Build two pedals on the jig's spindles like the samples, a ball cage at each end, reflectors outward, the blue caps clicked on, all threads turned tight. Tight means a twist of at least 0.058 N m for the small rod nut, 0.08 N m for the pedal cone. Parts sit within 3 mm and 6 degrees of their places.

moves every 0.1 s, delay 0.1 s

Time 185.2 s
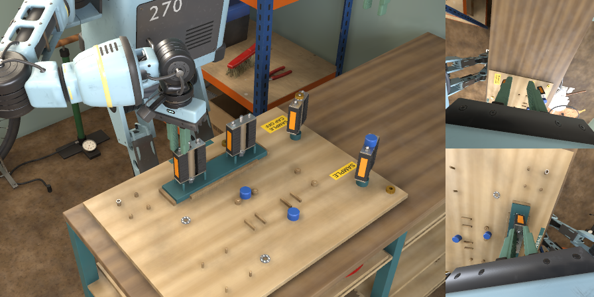C539 R476694489500600501411500545015e401642474 L587646557500600499563500422032e597625626

R500496499500474500500
R500493500500458500500
R500492501500448500500
R500493500500444500500e500492499
R500496500500443500500e500493499
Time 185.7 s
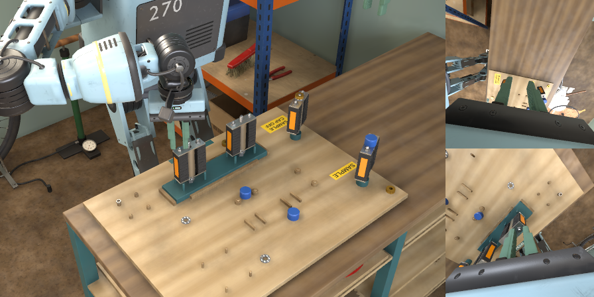C539 R476691489500600500402500482015e401641473 L587646557500600499563500422032e597625626

R500498501500442499500e499495499
R500501501500442500500
R500500500500442500500
R500499500500442500500
R500500500500442500500
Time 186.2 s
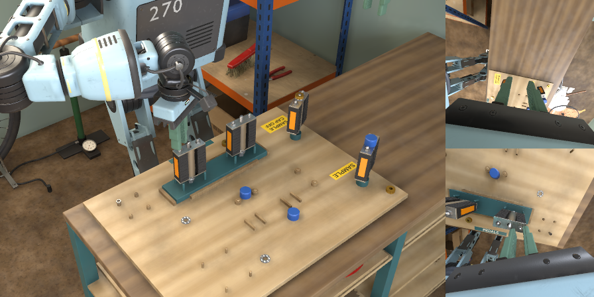C539 R476690489501600500468500405015e401639473 L587646557500600499563500422032e597625626

R500501500500442500500e500495500
R500501500500443500500
R500500499500443500500
R500500500500443500500
R500499500500442500500
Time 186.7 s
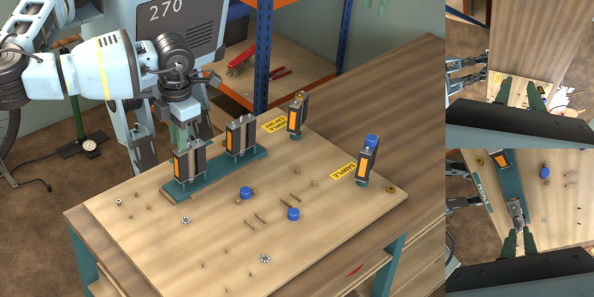C539 R476690489501600501567500426015e400637473 L587647557500600499563500422032e597624626

R500500500500442500500e501495499
R500500500500442500500
R500500500500442500500
R500501500500443499500
R500503500500442499500
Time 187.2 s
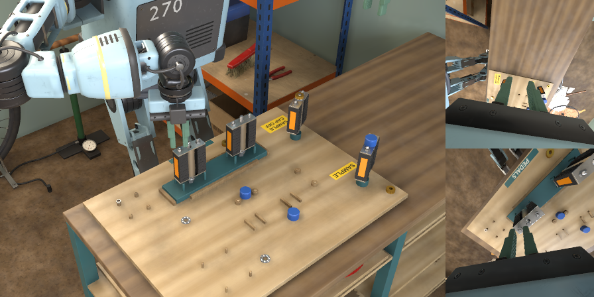C539 R476690489500600501597500522015e401636473 L587646557500600499563500422032e597625626

R500505500500442500500e500498500
R500507500500443500500e501497500
R501507500500442500500
R500507500500448500500
R500504501500458500500
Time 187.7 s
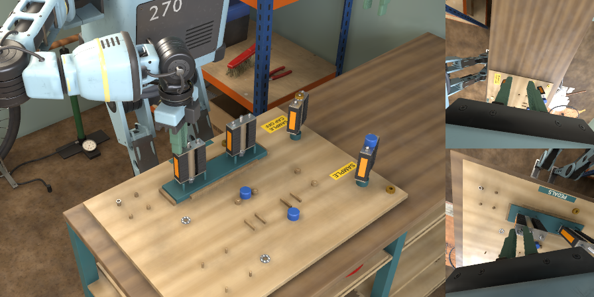C539 R476693489500600501528499596015e401636473 L587647557500600499563500422032e597624626

R500501500500472500485
R500500500500487500500
hold
R500500500
R500500500500510500500
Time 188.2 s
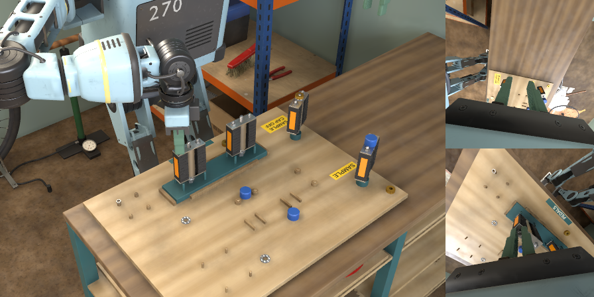C539 R476694489500600500495500600009e401636473 L587646557500600499563500422032e597624626

R500500500500527500500
R500500500500542500500e499500500
R500500500500551500500
R500500500500556500500
R500500500500558500500
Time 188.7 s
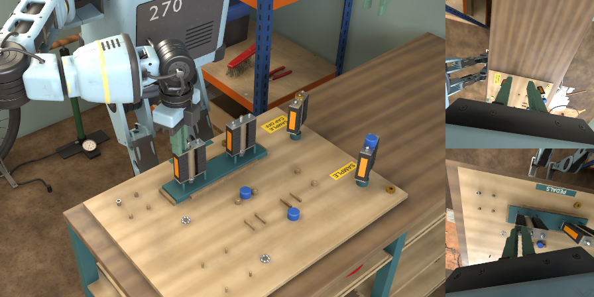C539 R476694489500600501557499582009e401636473 L587646557500600499563500422032e597624626

R500500500500557500500e500501500
R500500500500557500500
R500500500500557500500
R500500500500558501500
R500500500500558501500e501501500
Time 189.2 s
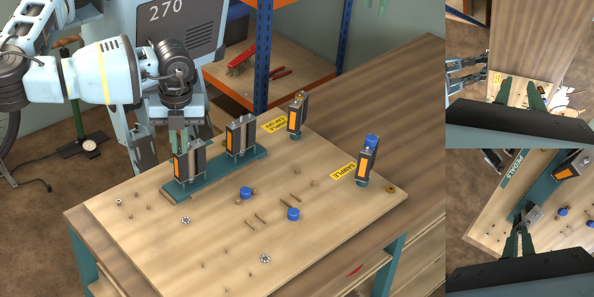C539 R476694489501600500600499491009e400638473 L587647557500600499563500422032e597625626

R500500501500558500500
R500500501500558500500
R500500500500558500500
R500500500500558500500e500502500
R500500501500557500500
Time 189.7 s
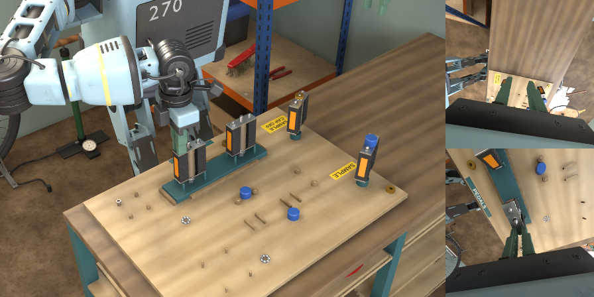C539 R476694489501600500539500408009e401640473 L587647557500600499563500422032e597625626

R500500501501557500500
R500500500501557500500
R500500500500558500500e500502500
R500500500500559500500
R500500501500558500500
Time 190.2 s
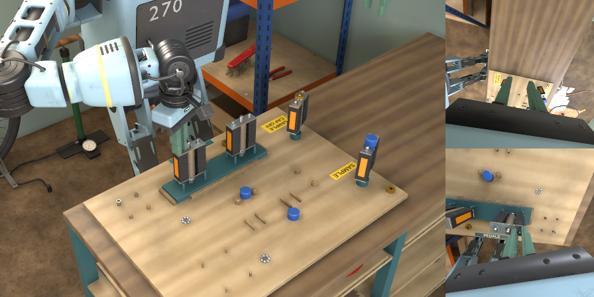C539 R476694489500600500439500421009e401642474 L587647557500600499563500422032e597625626

R500500500500558500500
R500500500500557500500e499501501
R500500500500558500500
R500500500500552500500
R500500501500541499500
